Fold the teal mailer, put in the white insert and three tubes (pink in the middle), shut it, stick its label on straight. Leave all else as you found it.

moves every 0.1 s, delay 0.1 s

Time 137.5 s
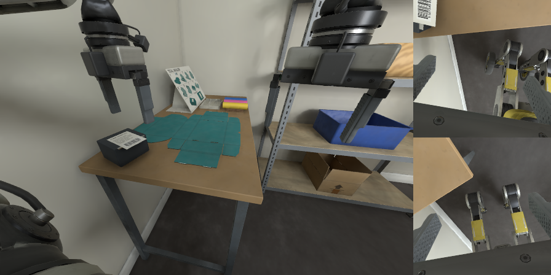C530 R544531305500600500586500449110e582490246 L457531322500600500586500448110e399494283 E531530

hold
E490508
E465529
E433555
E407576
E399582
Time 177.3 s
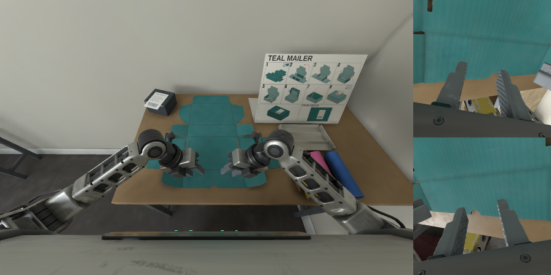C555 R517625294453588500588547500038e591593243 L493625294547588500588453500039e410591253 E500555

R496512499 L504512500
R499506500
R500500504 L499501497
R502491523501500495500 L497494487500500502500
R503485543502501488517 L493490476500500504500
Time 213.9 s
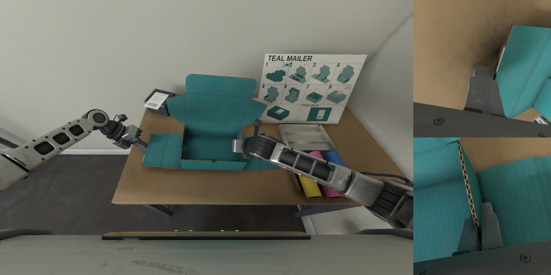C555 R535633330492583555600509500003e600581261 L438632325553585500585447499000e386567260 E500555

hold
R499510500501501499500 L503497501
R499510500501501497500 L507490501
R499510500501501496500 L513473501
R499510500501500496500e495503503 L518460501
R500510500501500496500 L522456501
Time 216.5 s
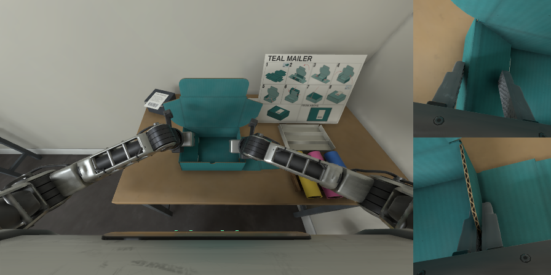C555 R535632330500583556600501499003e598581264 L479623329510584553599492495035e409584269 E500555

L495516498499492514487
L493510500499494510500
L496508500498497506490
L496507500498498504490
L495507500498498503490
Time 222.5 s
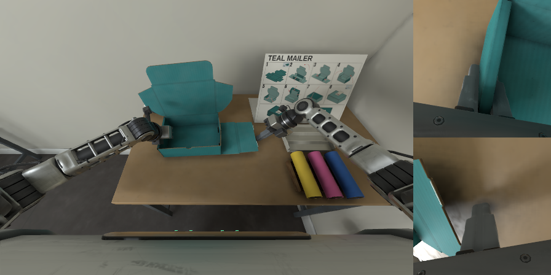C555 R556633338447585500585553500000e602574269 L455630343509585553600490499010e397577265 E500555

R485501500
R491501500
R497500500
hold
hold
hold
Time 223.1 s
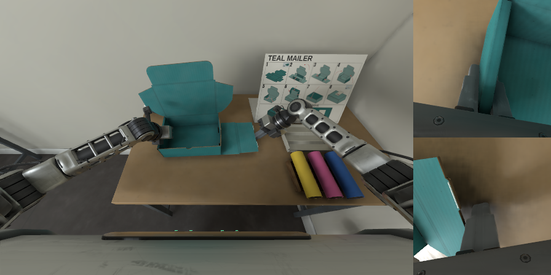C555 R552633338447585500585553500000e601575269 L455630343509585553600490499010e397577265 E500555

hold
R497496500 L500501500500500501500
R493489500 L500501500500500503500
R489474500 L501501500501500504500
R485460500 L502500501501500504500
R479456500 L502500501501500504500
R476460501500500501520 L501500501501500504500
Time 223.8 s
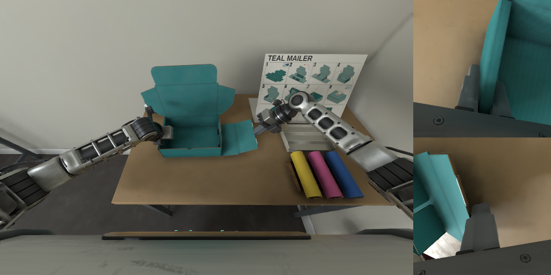C555 R547620338448585500585552500000e602572271 L455630343503585552600497500010e399578267 E500555

R476469501 L501500500501500503500
R477479501501500501540
R477491502507500502530 L500501500
R476500505515500504525
R474509509520500504500
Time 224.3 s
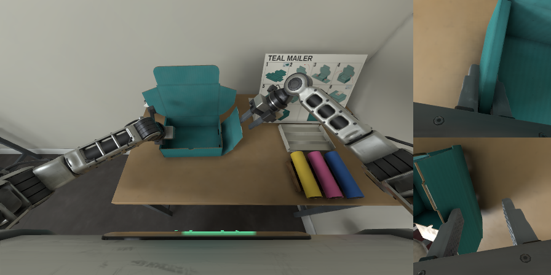C555 R535608339446584506584554504064e600573272 L455630343500585552600500500010e400578267 E500555

R472513511521500503500
R471511508516499501500
R472507504509500500500
R473505503506501498500
R474507501506502496492
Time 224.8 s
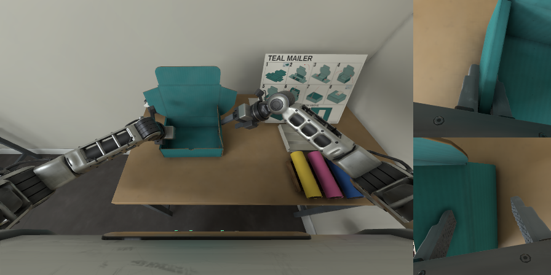C555 R520613343443577529582553519070e595579271 L455631343500586552600500500010e400578267 E500555

R474510494506503493500
R477514489506504490497
R485513497509506487500
R494510508512508485497
R500510508509509483500
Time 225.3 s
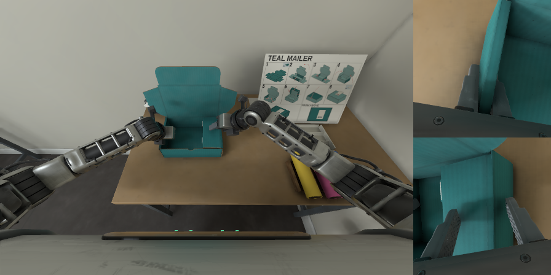C555 R510618342460580544591536519055e586584272 L455631343500586552600500499010e400578268 E500555

R502514502504510483489
R504517499501511483500e479504508
R505519497499510484490
R507518497499509485492
R506515497498509487486
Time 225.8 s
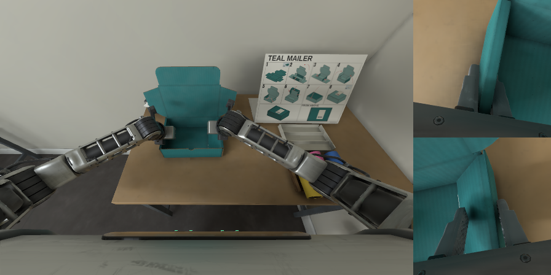C555 R511624343494584554600506503036e575587275 L455631342500586551600500500010e400578268 E500555

R508509498499507490500
R506504499499503494490
R506504500499502496490
R506504501499502496490
R507504501
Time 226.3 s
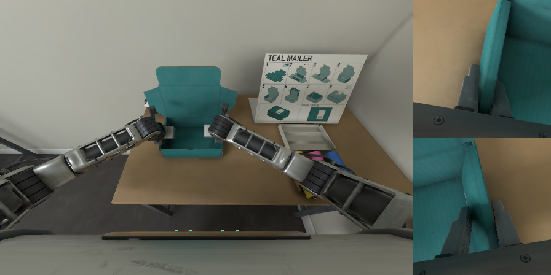C555 R513627342505584553600497497027e572587276 L455631343501586551600500499009e400578268 E500555

R507504501499502496500
R508505501499499500500
R508505500499497504490
R507505500499498503490
R506505500499500500490
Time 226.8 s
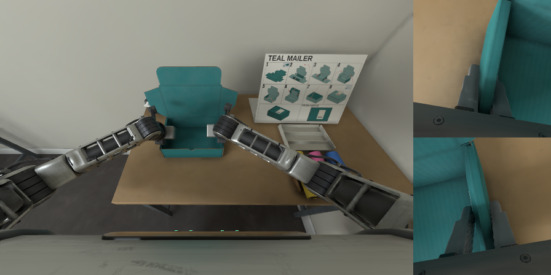C555 R514627342497584554600503501019e577587274 L456631342501586551600500499009e401578268 E500555

R505505500499500498491
R505505500499500497491
R505505500499501497491
hold
hold
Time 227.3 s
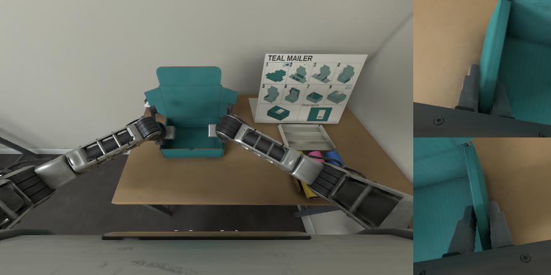C555 R514627342497584554600504501017e577587274 L456631342500586551600500499009e401578268 E500555

hold
R502505500499503493510
R500504500499506489492
R498500501499505492473
hold
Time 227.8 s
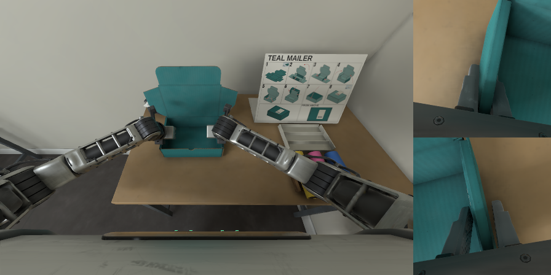C555 R514627342506585553600495496018e572587276 L455630343500585552600500500010e400578267 E500555

R503502500500501497500
R503502500500501498500
R503502501500499502500
R504503501499497506500
R504502501
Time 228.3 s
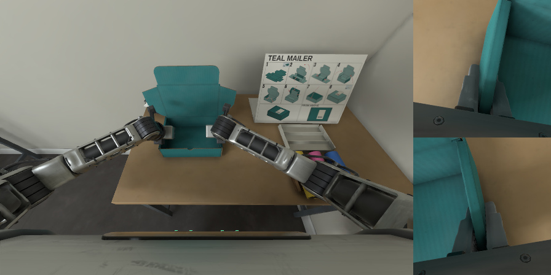C555 R515628342501585553600499500009e576587274 L455630343501585552600499499009e400578268 E500555

R502500501500500501500
hold
hold
R501507500499501500508
R501514500499501499500
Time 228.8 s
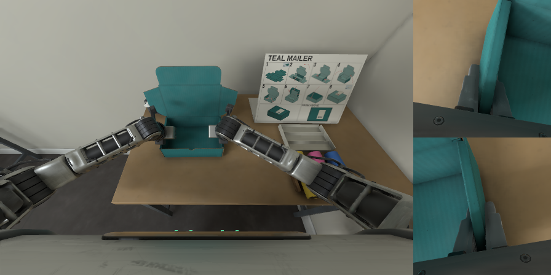C555 R515628342499585553600501501009e576587274 L456630343500585552600500500009e400578268 E500555

R502518499499501499508
R502518499
R502518499e500502498
R502520499501501499508e500502497
R503520499
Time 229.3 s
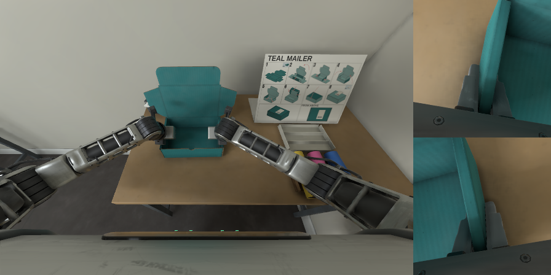C555 R514631343499586552600501500010e575587275 L455631343499586550600500501010e401578269 E500555

hold
hold
hold
R503513500502501499518 L500498503504502500518
R503507500 L500497503
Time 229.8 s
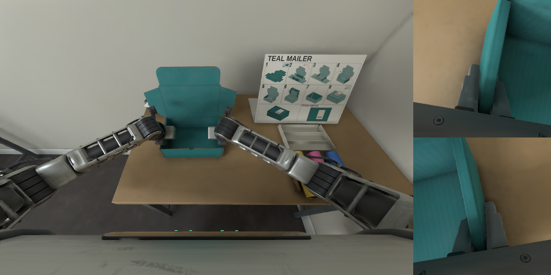C555 R515632343499586551600501500024e575587275 L455631343499586550600500501009e401578269 E500555

R503501500 L499497501503501500500
R502493499 L500496498
R501478492 L501481491
R500463485 L500466484500500500500
R501460484498500500500 L499461484496500500500e488485504
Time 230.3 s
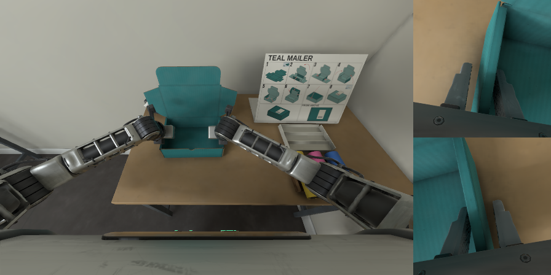C555 R515625339500586552600500500028e577587274 L455624340500585553600500499027e397576267 E500555

R504465487493500500500 L498465488493501500500e491484509
R509470491491500500500 L495469491491503500500
R516475492492500500516 L492472492491507501517
R529483494493500500500 L487476495493513502500
R541491497494500500500e531489494 L483481499495519502500
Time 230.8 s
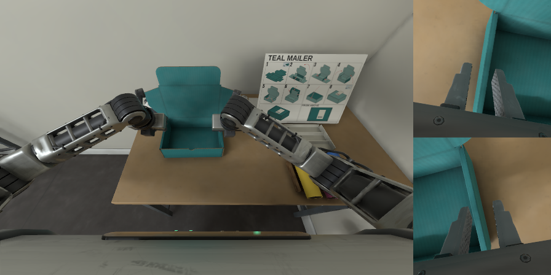C555 R520608333500591542600500500044e581583277 L453607334503591542600501491043e392567270 E500555

R551498500495500500500 L479486501496525502500
R556501501496500500500 L476488502496529503500
R559504500496500500500 L474489502497530503500
R559503501496500500500 L474489503497530503500
R559503501496501499500 L474489502497530503500
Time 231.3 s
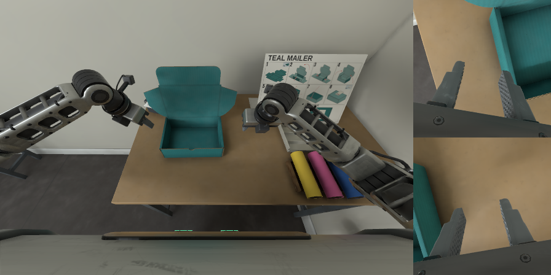C555 R549608333500594534600500500044e603575266 L440599335515594530584504446044e382555265 E500555

R559503501497501499500 L474489502497530503500
R557504502497500500500 L474489502497530503500
R554505504497500500500 L474490501497531503500
R548507506498500500500 L473490501497531503500
R540508507499500500500 L473489501497530503500
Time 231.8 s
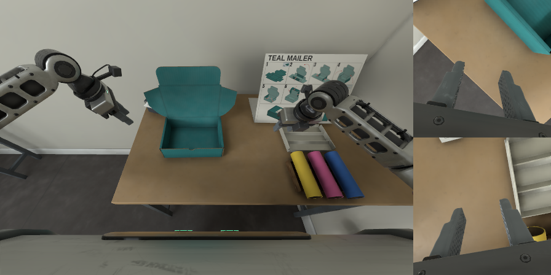C555 R580610335500596528600500499044e615565256 L426594336523596514542503409044e380550265 E500555

R524506505 L473489501497530504500
L475490502498528503500
L484494501498518502500
R500500500 L494499500499507501500
hold
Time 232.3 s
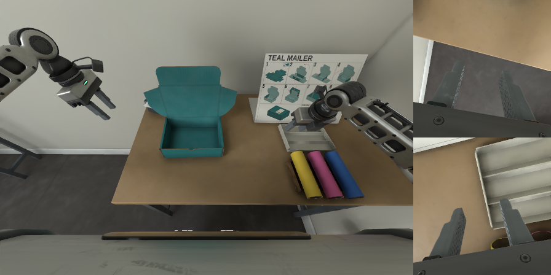C555 R588612336500596528600500499044e617564255 L415589336521598499499500400044e381547269 E500555

R500500500
R499502500500500500491 L500500500
R499512501
R500523502
R500528503
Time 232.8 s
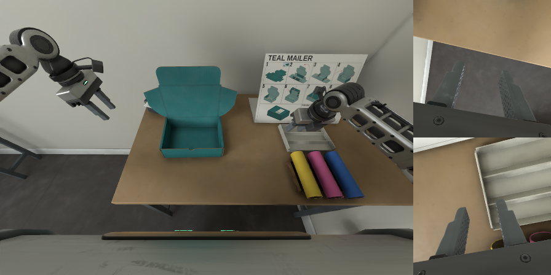C555 R588615336500596528600500499035e616566255 L415589336521598500499500400044e381547269 E500555

R500527504
R499524504
R500521505
R500520505
R500518505
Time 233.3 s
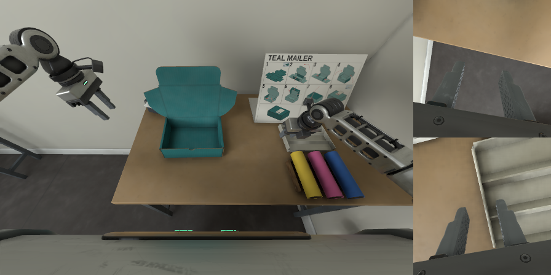C555 R588628339500596528600500499035e612571256 L415589336521598500499500400044e381547269 E500555

R500511503
hold
hold
R500500500500500500465
R500500500
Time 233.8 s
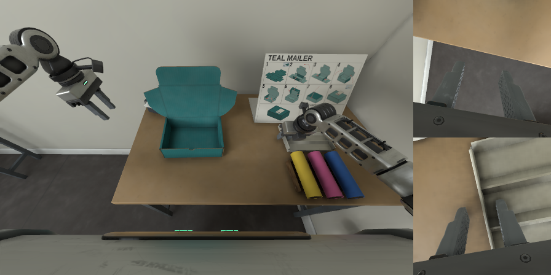C555 R588632340500596528600500499034e611572256 L415589336521598500499500400044e381547269 E500555

hold
hold
hold
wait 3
R499488499
R498475498
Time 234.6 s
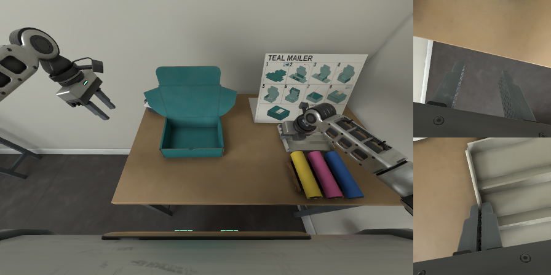C555 R588632340500596528600500499002e611572256 L415589336521598500499500400044e381547269 E500555

R498466496
R496464494e510485500
R491466493
R484470493
R472478492
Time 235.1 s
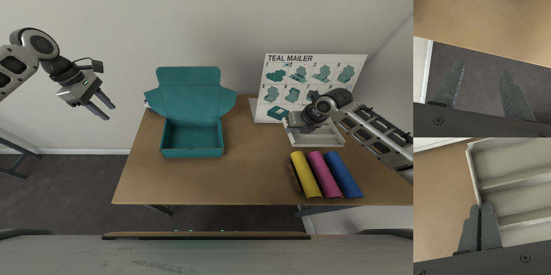C555 R585615337500596528600500499002e615566256 L415589336521598500499500400044e381548269 E500555

R459484492
R449491492
R444494493500499500500
R442496492
R441496492500499500500
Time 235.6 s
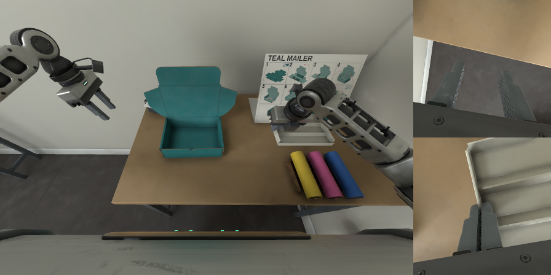C555 R560608333500596528600500500002e605573266 L415589336521598500499500400044e381547269 E500555

R440496493
R440497494500499500500
R440498496
R439499498
R438499500
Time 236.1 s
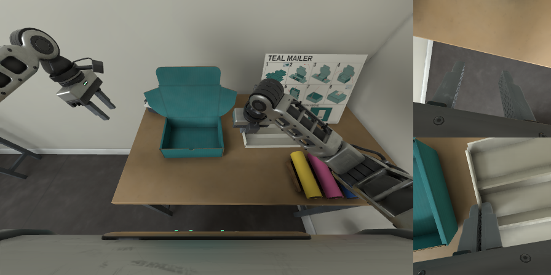C555 R528606330500596528600500501002e582580279 L415589336521598500499500400044e381547269 E500555

R438500501e449500521
R438500502e449496519
R437500502e447494515
R437500501
R438500501
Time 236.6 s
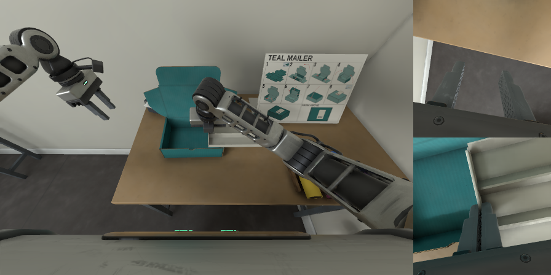C555 R494606330500596527600500501002e553578288 L415589336521598500499500400044e381547269 E500555

R441501503
R445504505
R454508509
R463510510
R479507508
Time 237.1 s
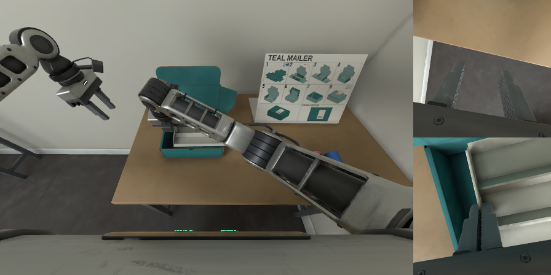C555 R465608333500596527600499501002e528570288 L415589336521598500499500400044e381547269 E500555

hold
R501501501
hold
hold
hold
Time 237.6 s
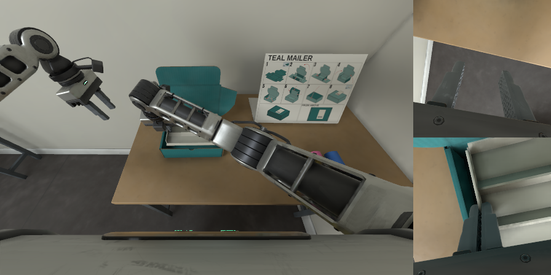C555 R462610334500596528600500501002e526569288 L415589336521598500499500400044e381547269 E500555

Re502495505
R500500500e505490510
R500500501e507486512
Re506485512
R500502501e505486511
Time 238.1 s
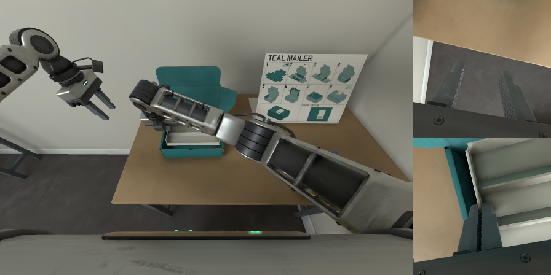C555 R462610334500596528600500501002e529564293 L415589336521598500499500400044e381547268 E500555

R501508503e503491507
R500514504
R500521502
R500526499
R500527499
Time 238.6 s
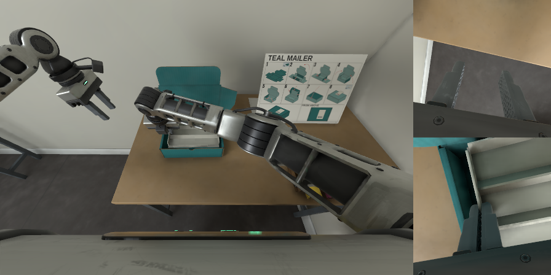C555 R462619335500596527600500501002e529564293 L415589336521598500499500400044e381547269 E500555

R499526501
R500524502
R500520503
R500514503
R500508503
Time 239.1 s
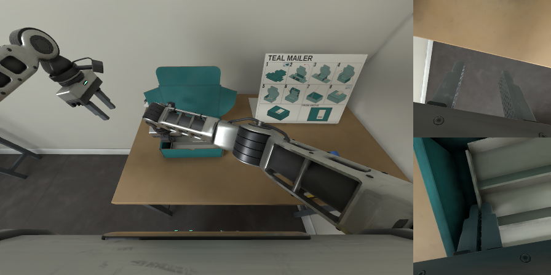C555 R462630337500596527600500501002e526567289 L415589336521598500499500400044e381547269 E500555

R500504502
R500502501500500500511
hold
R500500500
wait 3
R500486496
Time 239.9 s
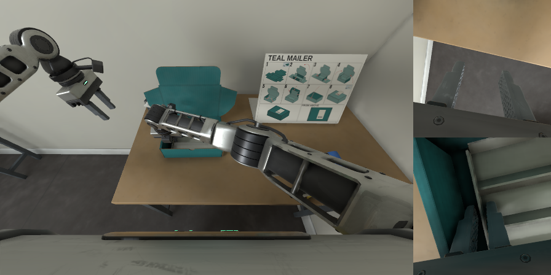C555 R462632337500596528600500501013e525567289 L415589336521598500499500400044e381547269 E500555

R500472492
R502464491e512492511
R504464491e512491511
R509468491499500500500e515494510
R516473490498500500540
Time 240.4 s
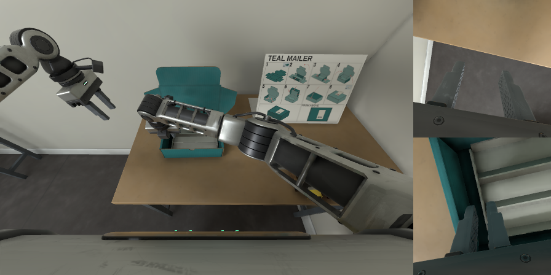C555 R463616333499596528600500501013e532564294 L415589336521598500499500400044e381548269 E500555

R529480490497501500540
R541487490496501500532
R551495489494500499500
R557499488493500499500
R560501488493500500500e556507495
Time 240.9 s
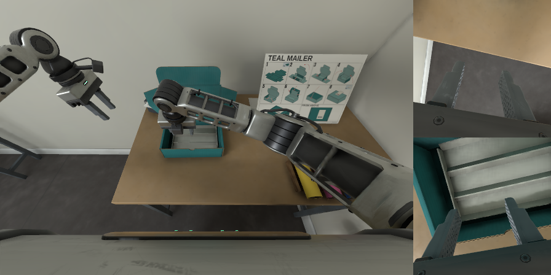C555 R483608327500598521600500501056e554568296 L415589336521598500499500400044e381547268 E500555

R560501489494500500500e556504492
R560501488494500499500e554502488
R560501488493500499500
R560501488493500500500
R560501489493500500500
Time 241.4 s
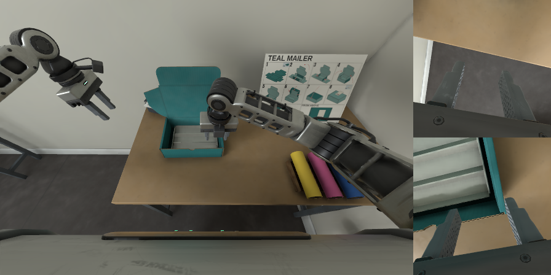C555 R515608321500599510600500501056e584569288 L415589336521598500499500400044e381547268 E500555

R560501489493500499500
R560500489493500499500
R560500488494500500500
R559500488494500500500
R559499489493500499500
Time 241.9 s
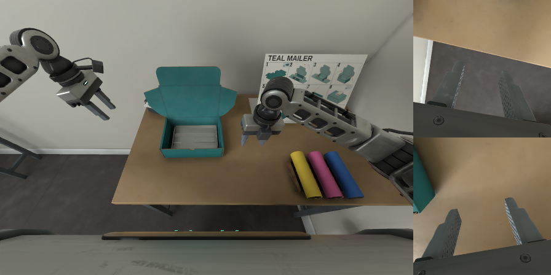C555 R547608315499600499600501501056e608563273 L415589336521598500499500400044e381547268 E500555

R559499489493500499500
R560500488494500500500
R558500488494500500500
R553500490494501499500
R545502491495500499500
